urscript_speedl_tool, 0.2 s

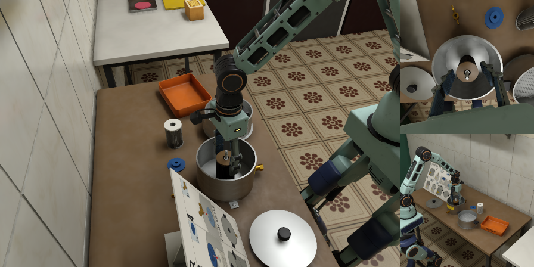R 53 664 578, 0 100 0, -41 0 91, 76. Camera 761, -2 70 72, 100 3 0

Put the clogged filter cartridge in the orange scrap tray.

speedl(in_tool([0.000, 0.000, 0.000, 0.00, 0.00, 0.00]), a=5)
rq_move(174)
